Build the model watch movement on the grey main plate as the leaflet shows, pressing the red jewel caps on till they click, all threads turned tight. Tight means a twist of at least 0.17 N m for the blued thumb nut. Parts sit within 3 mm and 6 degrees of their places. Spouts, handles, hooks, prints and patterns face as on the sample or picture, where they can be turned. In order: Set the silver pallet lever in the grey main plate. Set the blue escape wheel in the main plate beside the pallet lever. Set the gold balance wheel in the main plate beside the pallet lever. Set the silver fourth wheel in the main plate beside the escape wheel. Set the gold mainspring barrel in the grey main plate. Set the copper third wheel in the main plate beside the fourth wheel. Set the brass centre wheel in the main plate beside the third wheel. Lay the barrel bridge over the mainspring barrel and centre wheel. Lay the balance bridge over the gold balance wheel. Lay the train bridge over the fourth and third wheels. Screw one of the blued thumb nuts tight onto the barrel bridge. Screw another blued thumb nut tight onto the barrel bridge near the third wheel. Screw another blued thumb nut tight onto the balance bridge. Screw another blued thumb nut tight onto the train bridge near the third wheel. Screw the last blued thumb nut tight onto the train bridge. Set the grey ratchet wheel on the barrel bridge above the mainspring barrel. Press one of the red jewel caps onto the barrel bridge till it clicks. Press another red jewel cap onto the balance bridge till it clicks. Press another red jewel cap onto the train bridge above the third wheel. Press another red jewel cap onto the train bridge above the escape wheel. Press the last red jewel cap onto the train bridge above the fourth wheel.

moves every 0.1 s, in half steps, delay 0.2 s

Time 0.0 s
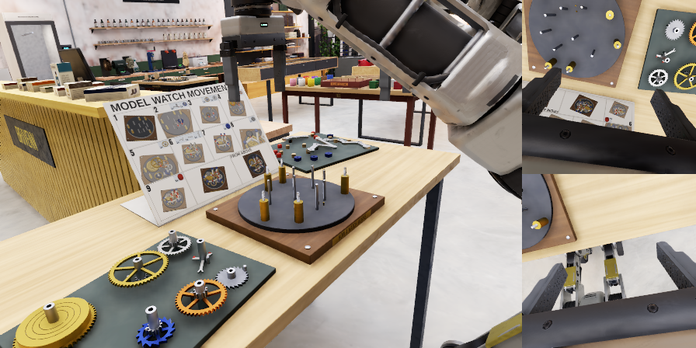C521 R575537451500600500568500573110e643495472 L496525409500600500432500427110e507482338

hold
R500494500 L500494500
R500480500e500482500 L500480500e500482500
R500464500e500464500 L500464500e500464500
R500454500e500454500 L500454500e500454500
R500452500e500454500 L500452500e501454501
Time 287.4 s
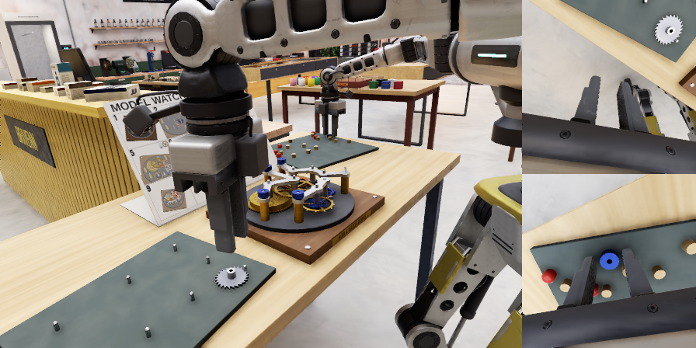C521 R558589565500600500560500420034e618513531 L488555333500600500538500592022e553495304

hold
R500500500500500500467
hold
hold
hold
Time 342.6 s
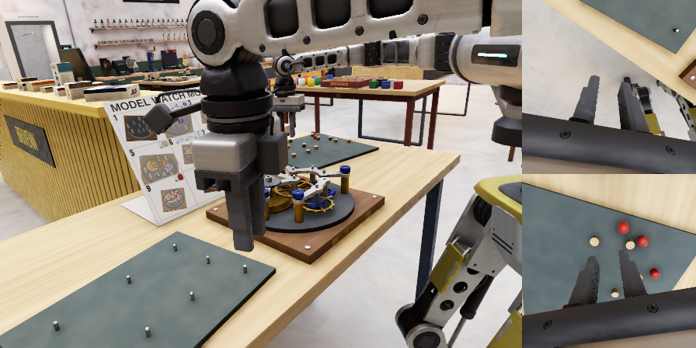C521 R512577518500600500415500552025e583516527 L493555334500600500538500592024e556495300

R480520498499514501500
hold
hold
hold
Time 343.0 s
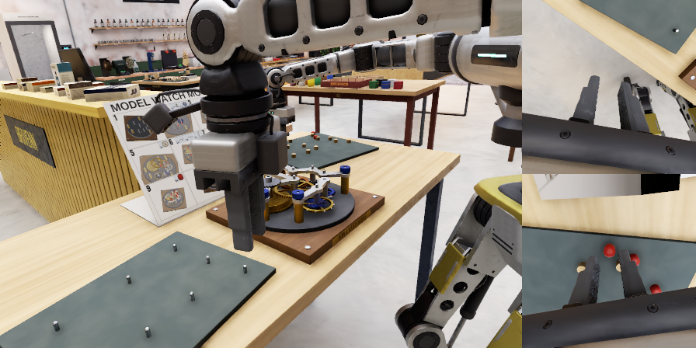C521 R507582517500600500421500562025e578518525 L493555334500600500538500592024e556495300

R500512500
R500526500
R500532500
R500530500
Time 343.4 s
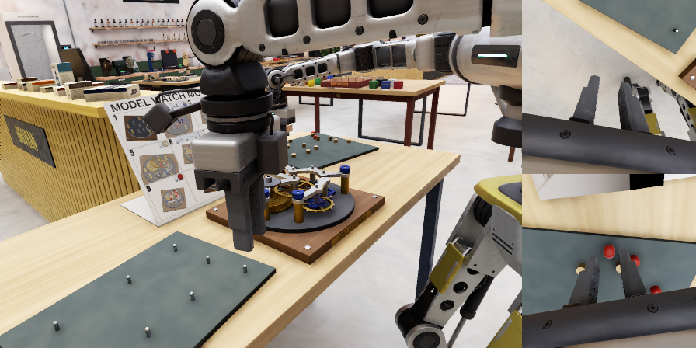C521 R507585517500600500421500561025e578518525 L493555334500600500538500592024e556495300

R500522500
R500514500
R500506500
hold
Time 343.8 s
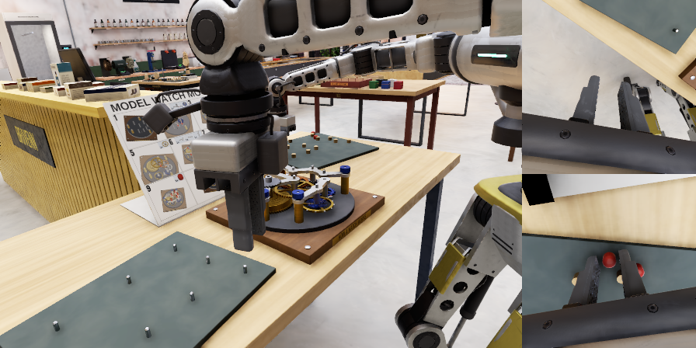C521 R507590517500600500421500561025e578520524 L493555334500600500538500592024e556495300

R500500500
R500500500500500500475
hold
hold
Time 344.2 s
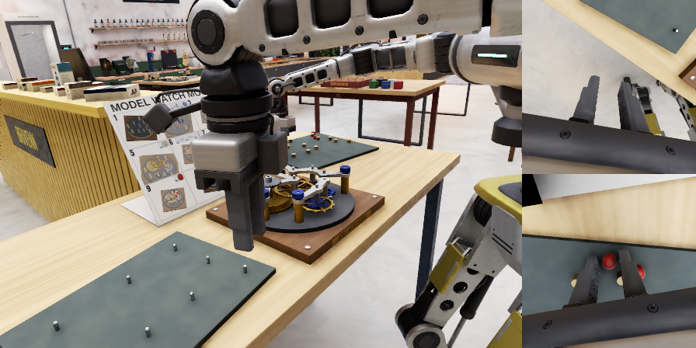C521 R507590517500600500421500561015e578520524 L493555334500600500538500592024e556495300

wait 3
R500478500
R500452500
R500424500
R503408497
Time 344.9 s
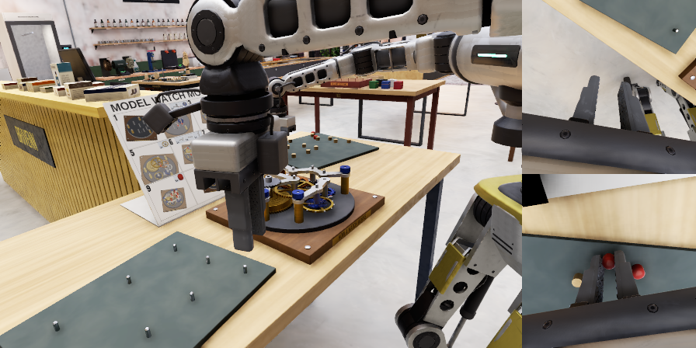C521 R507587517500600500421500561015e578519525 L493555334500600500538500592024e556495300

R514406486501498499500
R528418468501496499500
R545450447500494500500
R561480431499490499500
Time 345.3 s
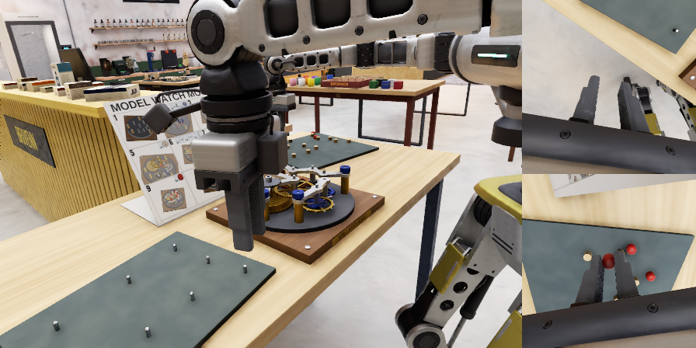C521 R509568515500600500420500560015e581514526 L493555334500600500538500592024e556495300

R568496423499488499500
R565502418499488499500
R556502412499490499500
R545502407499488499500
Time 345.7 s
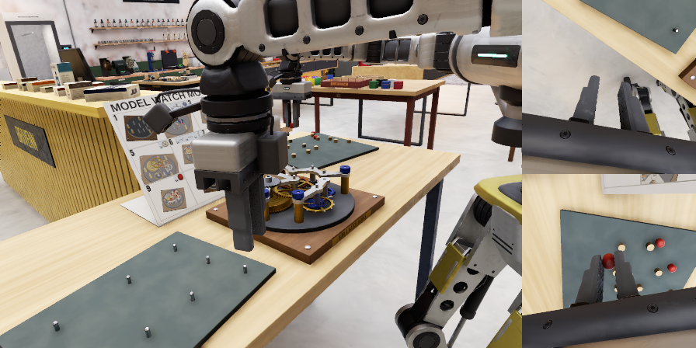C521 R522563500499600501416499554015e589514529 L493555334500600500538500592024e556495300

R525502405499482499500e467494488 Le501500499
R506502404499474499500e447490480
R489500401499470499500
R476502400500470500500
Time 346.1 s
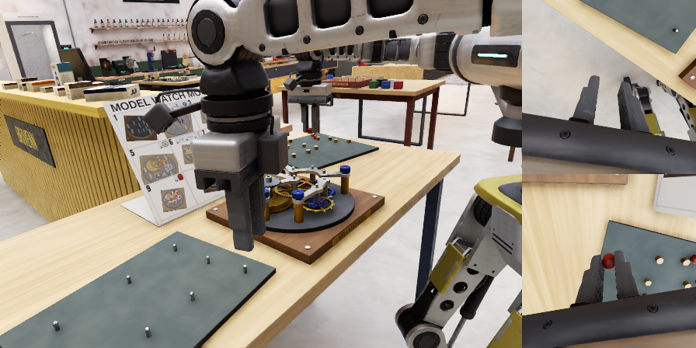C521 R529563478500600500409500541015e582513526 L493555334500600500538500592024e556495300

R469502402500470500500
R467500402499470501500
R467500402499472501500
R465500403499472501500
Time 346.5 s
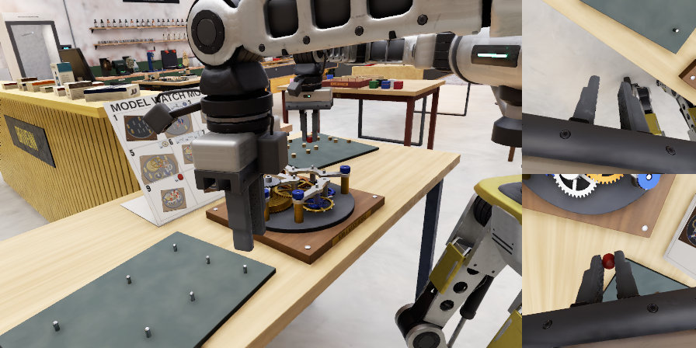C521 R524563459500600501403500522015e564513516 L493555334500600500538500592024e556495300

R465500403500472500500
R467500407500472500500
R474502423499474501500
R480508440499476501500
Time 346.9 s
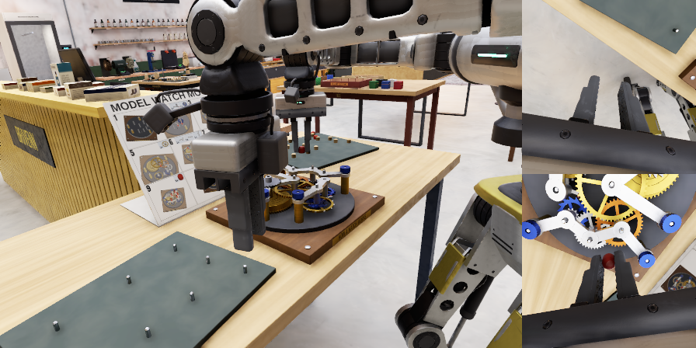C521 R516563435500600501400500499015e548513499 L493555334500600500538500592024e556495300

R485518458500482500500
R489526471500490500500e485506475
R494520486e494502489
hold
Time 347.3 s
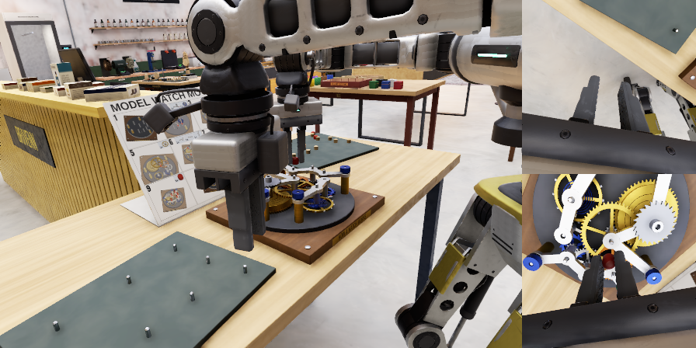C521 R513566426500600501401500486015e543514490 L493555334500600500538500592024e556495300

hold
hold
R500508500
R500516500
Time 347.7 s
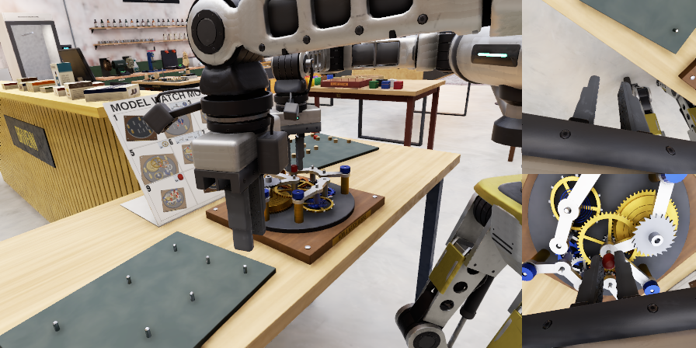C521 R512568425500600500401500485015e543514490 L493555334500600500538500592024e556495300

R500518500
R500514500
hold
hold
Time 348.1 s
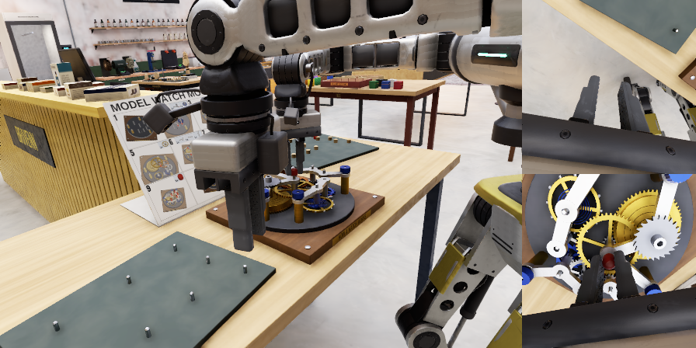C521 R512571425500600500401500485015e543516490 L493555334500600500538500592024e556495300

hold
R500506500
R500510500
R500514500
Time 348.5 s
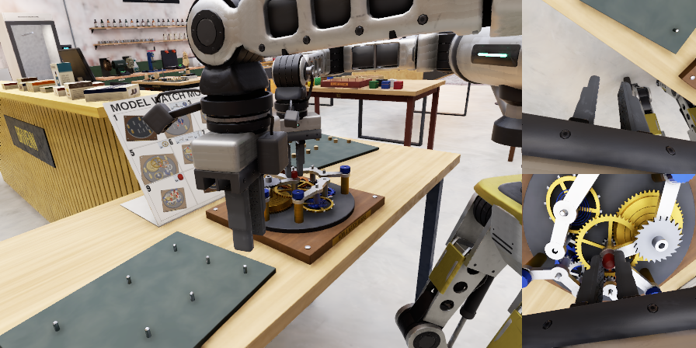C521 R512572425500600500401500485015e543516490 L493555334500600500538500592024e556495300

R500518500
R500524500
R500528500
hold
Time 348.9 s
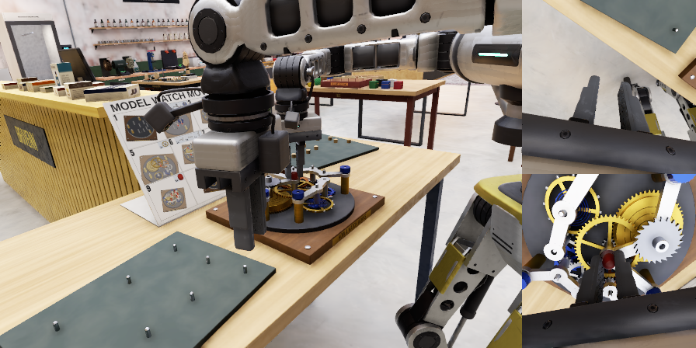C521 R512572424499600500401499485015e543516490 L493554334500600500538500592024e556495300

hold
R501520501
R501512501
R501504501
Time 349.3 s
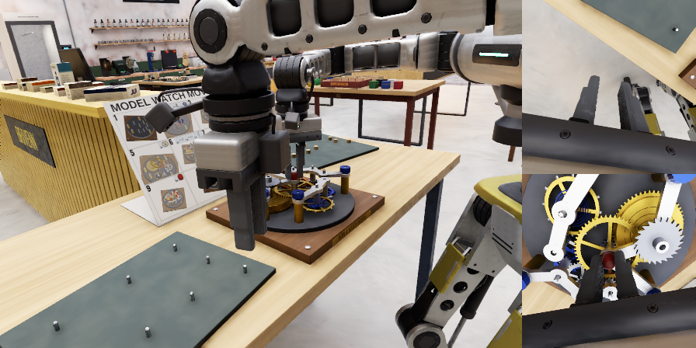C521 R512572424499600500401499485015e543516490 L493555334500600500538500592024e556495300

R500498500
R500496500
hold
hold
R501496501500500500510
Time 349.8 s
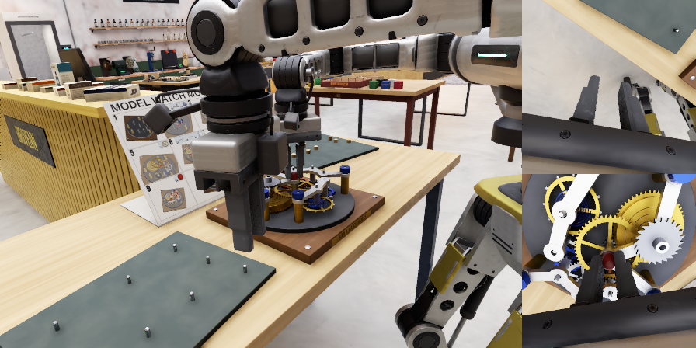C521 R512572424500600500401500485015e543516490 L493555334500600500538500592024e556495300

R501496501500500500509
hold
R500500500
hold
hold
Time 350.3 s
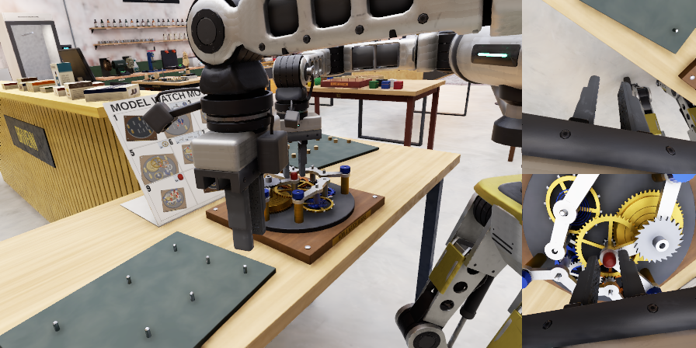C521 R512572425500600500401500485024e543516490 L493554334500600500538500592024e556495300

hold
R500476503
R502454510500498500500
R505456530500494500500
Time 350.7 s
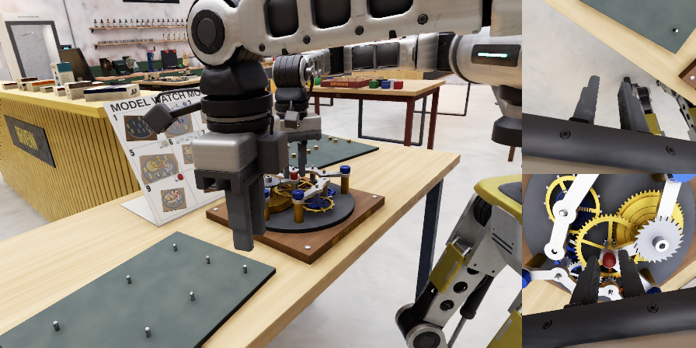C521 R512570425500600500401500485024e543515490 L493555334500600500538500592024e556495300

R508474555500488500500
R510488582500482500500
R515496600500478500500
R517500607500476500500
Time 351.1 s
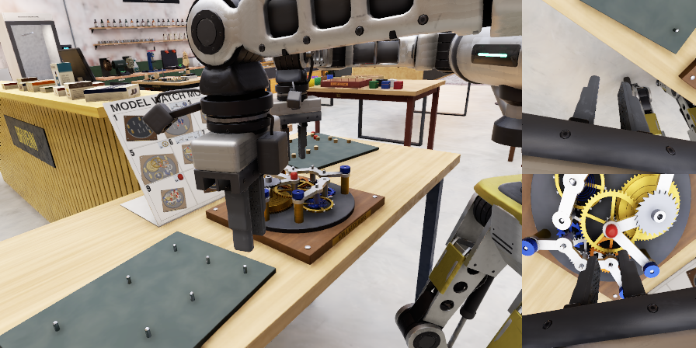C521 R514563439500600500403500475024e549512499 L493555334500600500538500592024e556495300

R517500610500476500500
R514500610501476499500
R515502609501476499500
R515502609501476499500
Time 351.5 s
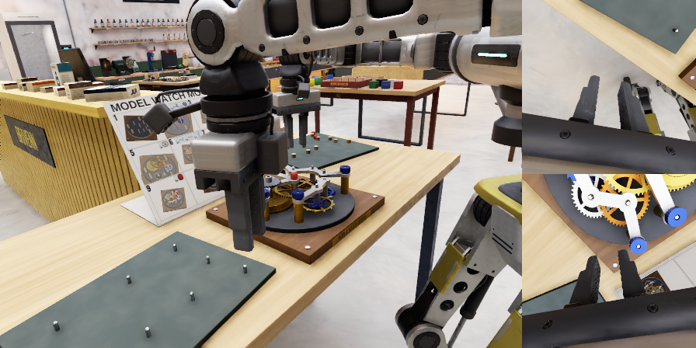C521 R517563460500600500408499460024e563513515 L493555334500600500538500592024e556495300

R514500610500474500500
R505500610500474500500
R495500609500478500500
R483500608500486500500
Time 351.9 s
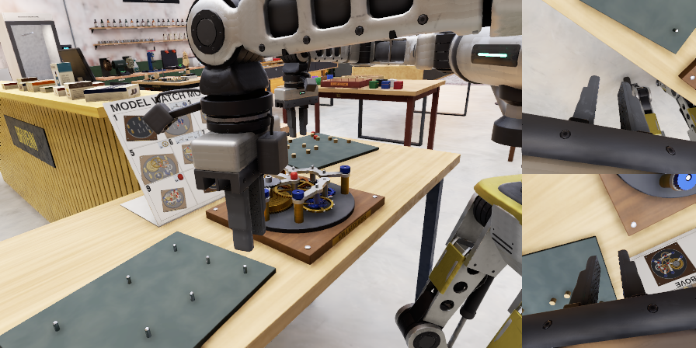C521 R520563484500600499417500444024e579514525 L493555334500600500538500592024e556495300

R473500607e519494507 Le499500501
R461500604e500492500
R453500599
R450508596
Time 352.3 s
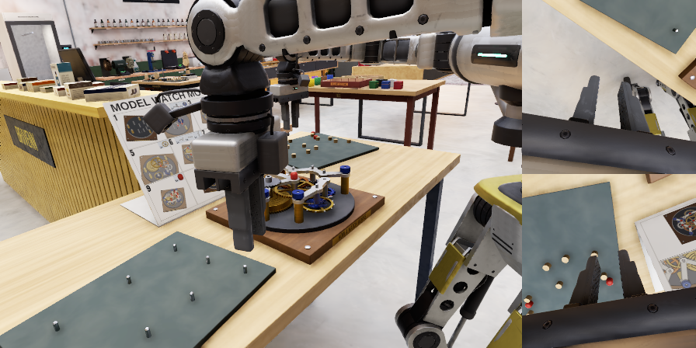C521 R515563507500600499421499439024e584513527 L493555334500600500538500592024e556495300

R453520590503498500500
R466554562503494500500
R481584532501490501500
R492582512501490501500
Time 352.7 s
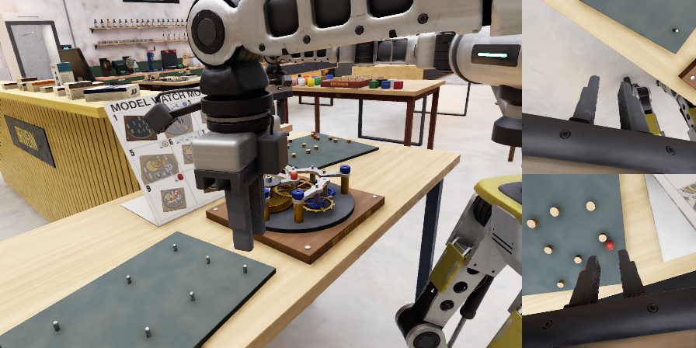C521 R506569525501600499422500437024e578515524 L493555334500600500538500592024e556495300

R497560503501492501500
R499532499
hold
hold
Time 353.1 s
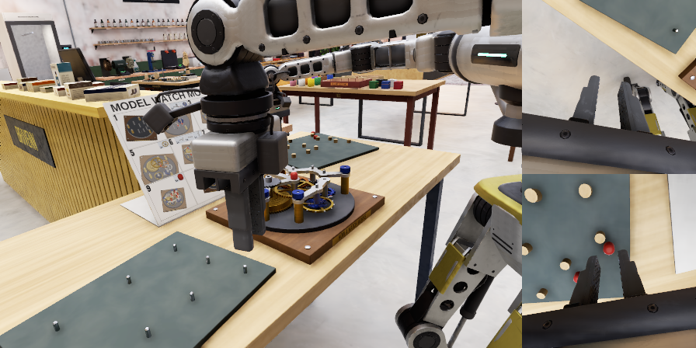C521 R505582527500600500426500433024e576519524 L493555334500600500538500592024e556495300

hold
R500518500
R500538500
R501540499
R501528499
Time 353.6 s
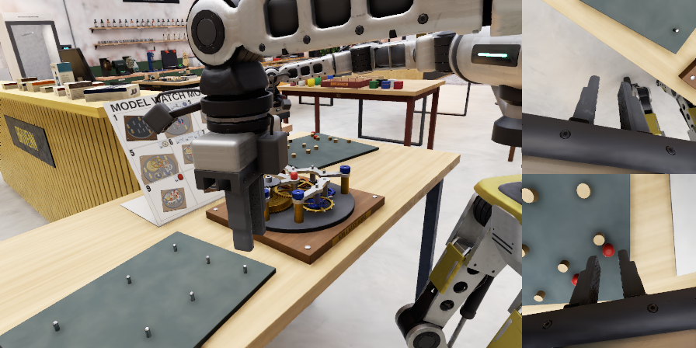C521 R505586527500600500426500433024e576520523 L493555334500600500538500592024e556495300

R500514500
hold
hold
R501500499500500500476
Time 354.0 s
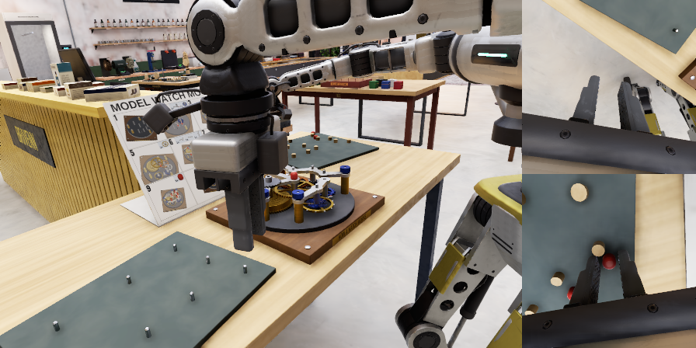C521 R505590527500600500426500433024e575521523 L493555334500600500538500592024e556495300

hold
R500500500
hold
hold
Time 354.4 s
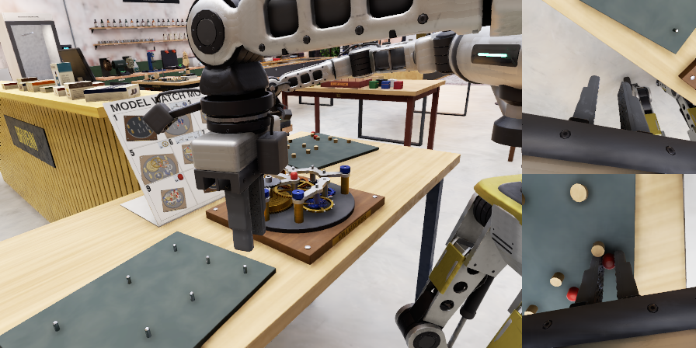C521 R505590527500600500426500433015e576521523 L493555334500600500538500592024e556495300

hold
R500476500
R500446500
R500418500
R501402496
R508406474
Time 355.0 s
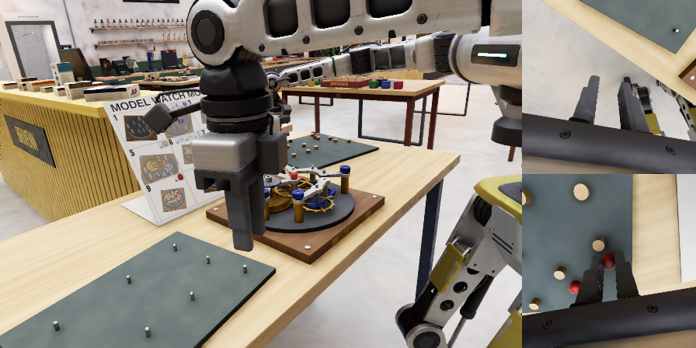C521 R505582526500600500426500433015e577518524 L493555334500600500538500592024e556495300

R514424447
R524456420e513482507 Le499500501
R529484403
R531500395
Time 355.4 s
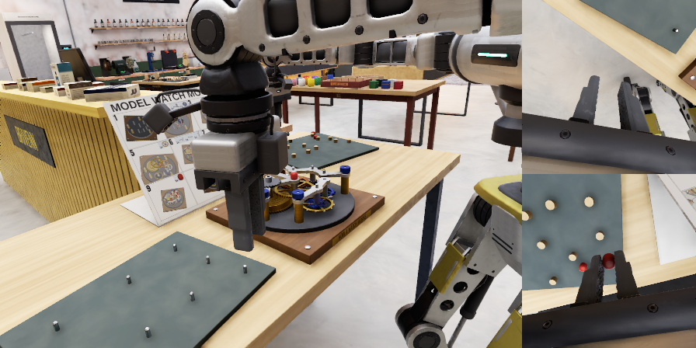C521 R507564519499600500426500433015e579513525 L493555334500600500538500592024e556495300

R530502393
R530502393
R530502393
R529502392
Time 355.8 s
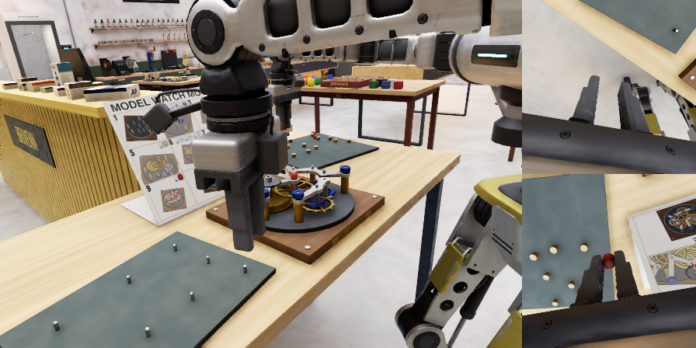C521 R513563496500600501426500433015e579513525 L493555334500600500538500592024e556495300

R526500392
R520500392e453494471
R517500392e444492463 Le500498500
R513500391e438494455
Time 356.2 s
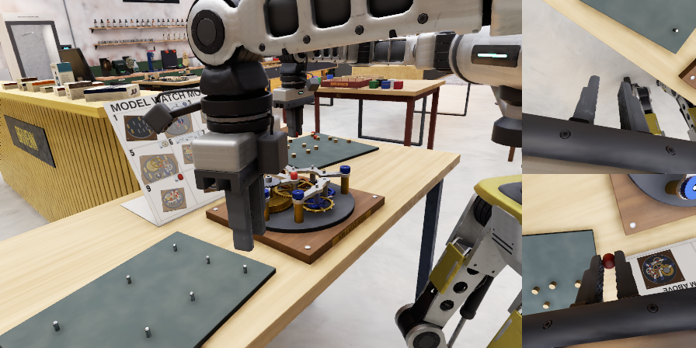C521 R519563473500600500426500433015e571513521 L493555334500600500538500592024e556494300

R509500389
R503498390
R503500390
R502502391
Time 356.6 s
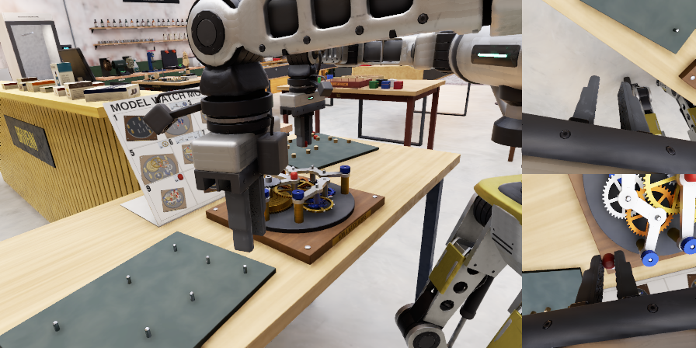C521 R522563449500600500426500433015e556513509 L493555334500600500538500592024e556495300

R503502392
R503502392
R505506397
R504518424e472500431
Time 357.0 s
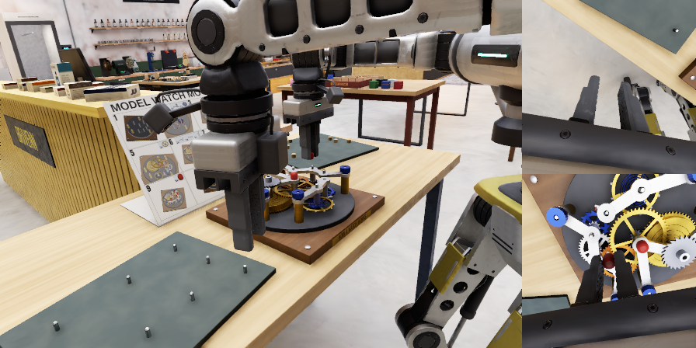C521 R522564422500600500426500433015e543513491 L493555334500600500538500592024e556495300

R500528456
R498520482
hold
hold
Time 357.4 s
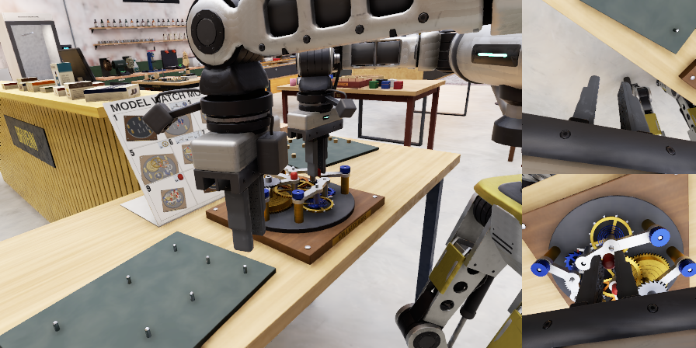C521 R523568411500600500426500433015e539514481 L493555334500600500538500592024e556494300

hold
R500508500
R500516500
R500516500
R500514500
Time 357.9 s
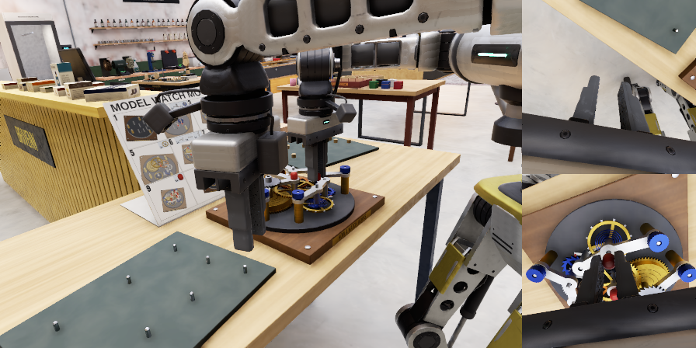C521 R523569410500600500426500433015e539515481 L493555334500600500538500592024e556495300

hold
hold
R500500500
hold
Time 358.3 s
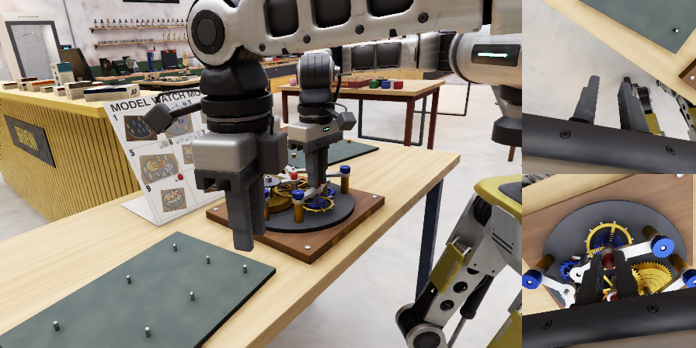C521 R523571410500600500426500433015e539516481 L493555334500600500538500592024e556495300

hold
R500506500
R500510500
R500512500
R500518500
R500524500
R500528500
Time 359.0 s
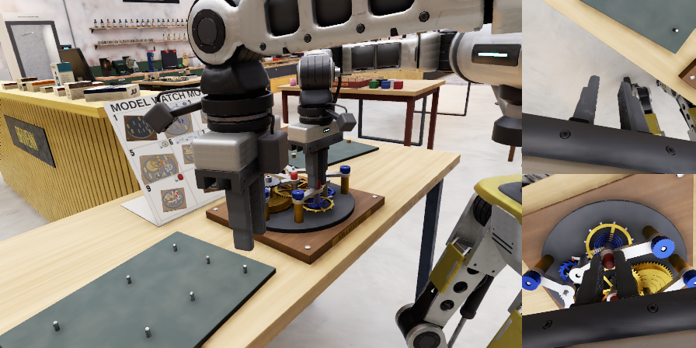C521 R523572410499600500426499433015e539516481 L493554334500600500538500592024e556494300

hold
hold
R500520500
R500512500
R500504500
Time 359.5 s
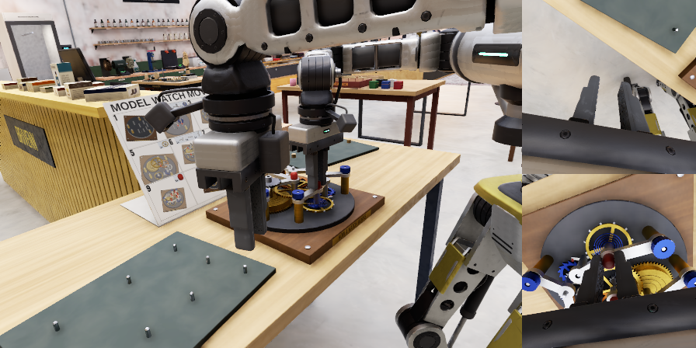C521 R523572410499600500426499433015e539516481 L493555334500600500538500592024e556495300

R500498500
R500496500
hold
hold
R500496500500500500510
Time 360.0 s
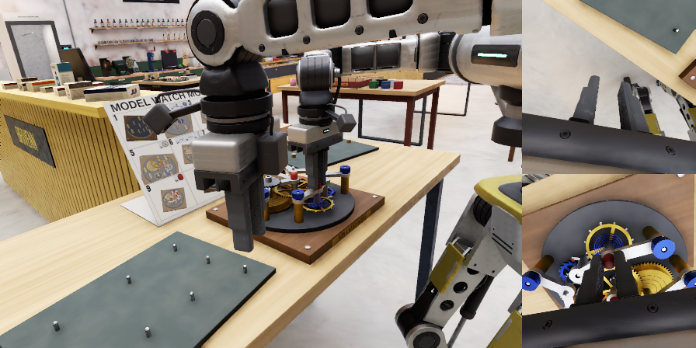C521 R523572410500600500426500433015e539516481 L493555334500600500538500592024e556495300

R500496500500500500509
hold
hold
hold
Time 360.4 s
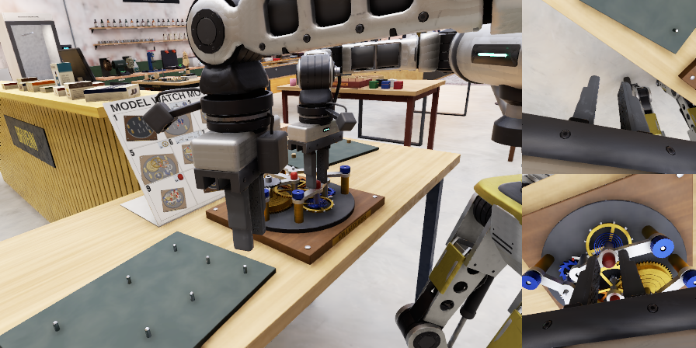C521 R523572410500600500426500433024e539516481 L493555334500600500538500592024e556494300

hold
R500478503
R499456513
R495456545
R492472581
R490488604
